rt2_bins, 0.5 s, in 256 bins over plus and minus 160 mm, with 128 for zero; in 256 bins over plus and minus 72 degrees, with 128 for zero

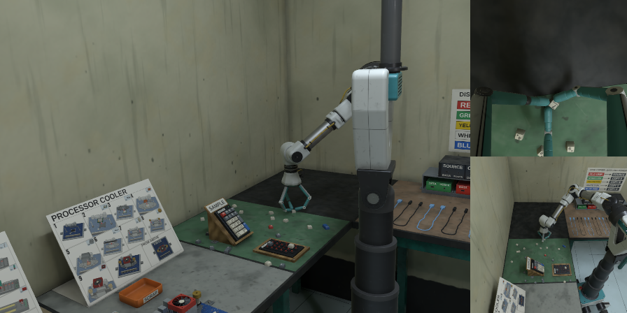R 419 -493 -16, 0 0 -100, -65 76 0, 11, tips 0 -5 166, 15 8 167, -13 6 167. Base. Camera -156 1266 724, 42 -88 -24, -91 -42 -6

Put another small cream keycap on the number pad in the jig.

0 124 147 158 128 128 123 245 128 128 128 128 128 128 128 128 128 128 128 128
